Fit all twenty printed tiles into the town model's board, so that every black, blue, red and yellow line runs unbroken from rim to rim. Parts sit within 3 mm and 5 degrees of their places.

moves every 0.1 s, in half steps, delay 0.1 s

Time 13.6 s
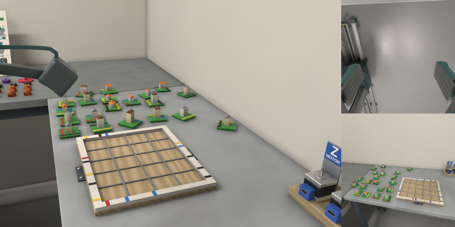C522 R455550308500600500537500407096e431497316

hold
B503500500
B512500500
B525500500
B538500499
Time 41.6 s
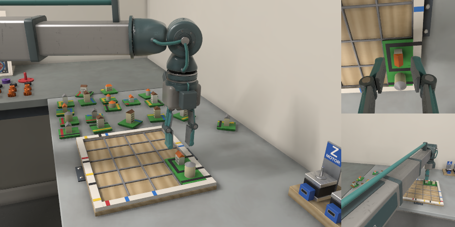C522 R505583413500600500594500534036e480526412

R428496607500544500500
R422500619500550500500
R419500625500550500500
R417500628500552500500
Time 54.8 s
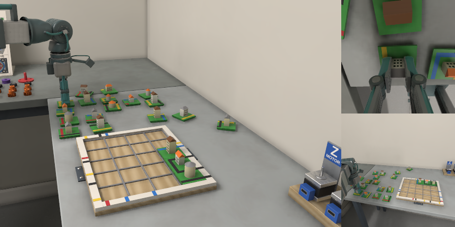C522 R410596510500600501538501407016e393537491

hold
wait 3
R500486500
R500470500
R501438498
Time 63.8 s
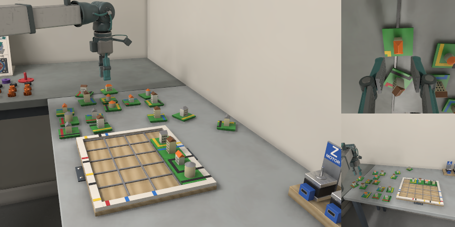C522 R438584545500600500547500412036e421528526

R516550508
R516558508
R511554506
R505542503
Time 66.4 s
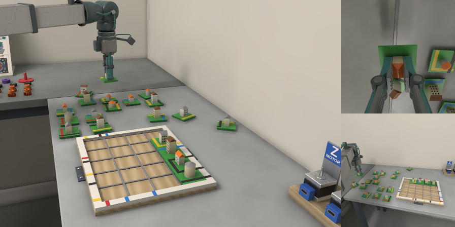C522 R442582545500600500549500413013e425525526

R559484391500452500500
R564494378500446500500
R570498370498444499500
R570500367498442499500
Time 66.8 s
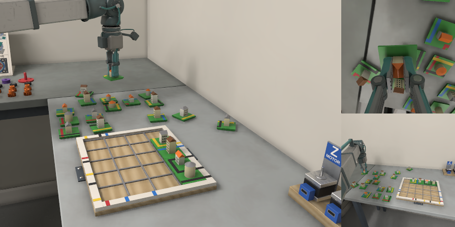C522 R449577530500600501568501426013e431522513

R572500366498442499500
R570500365500442500500
R572500366500442500500
R570500365500444500500
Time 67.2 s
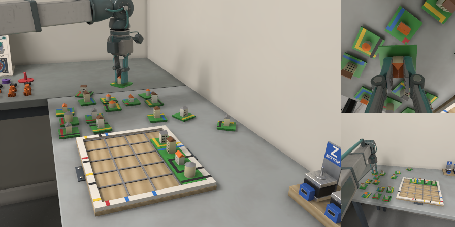C522 R460577509500600500587501450013e440522495

R572500366498442499500
R570500365498442499500
R570500367498442499500
R570500367498442499500
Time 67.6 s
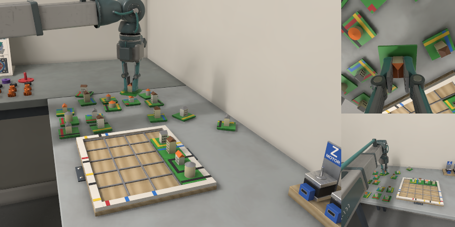C522 R470577489499600500598501478013e449522477

R571500368500442500500
R571500368501444498500
R569500373501444498500
R561502383499448497500
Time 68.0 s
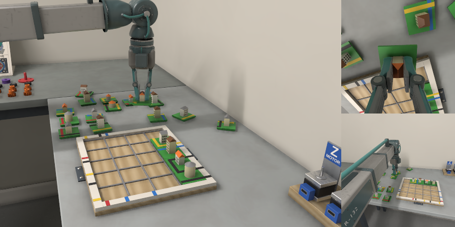C522 R481577468499600500600501509013e458522459

R549510406498456499500
R536522431498466499500
R522544457
R511560479
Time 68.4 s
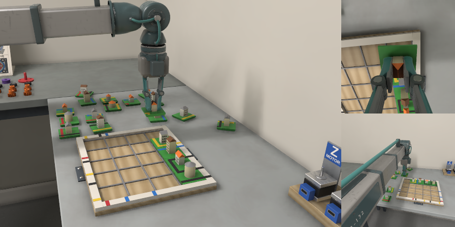C522 R489578452500600500594500533013e465523446

R505562491500496500500
R502552496
R500534500
hold
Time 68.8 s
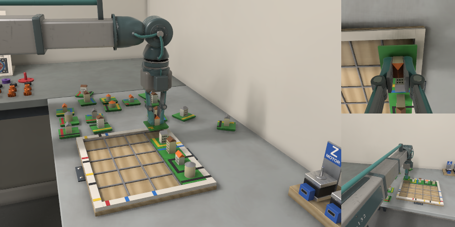C522 R490587449500600500593500537013e466530443

hold
hold
R500500500
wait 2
R500506500
R500512500
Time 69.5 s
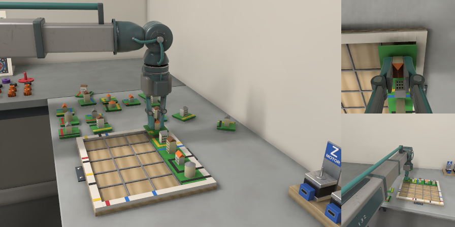C522 R490589450500600500593500537013e466532443

R500518500
R500518500
R501514498
R504508497
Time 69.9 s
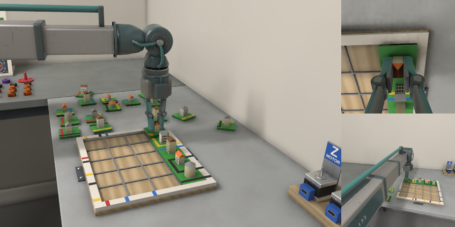C522 R490591449500600500593500537013e466534443

R503508499
R502508501
hold
hold
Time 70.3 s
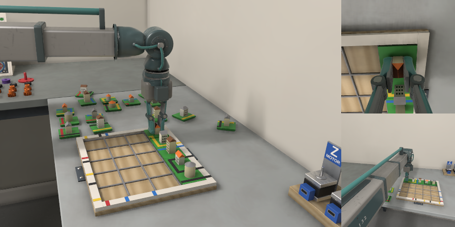C522 R491593449500600500593500537013e467535443

R502502501
hold
hold
R500502500500500500523
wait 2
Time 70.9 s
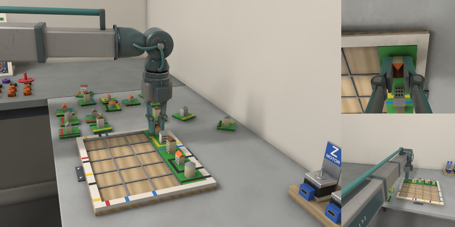C522 R491593449500600500593500537013e467536443

hold
R500500500
hold
R500494500
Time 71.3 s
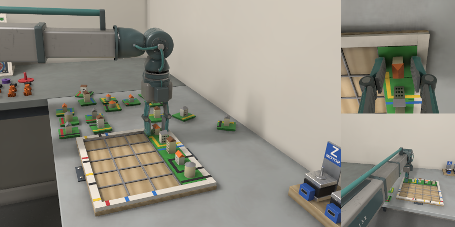C522 R491593449500600500593500537036e467536443

R500482500
R500460500
R499438502
R499430511500508500500
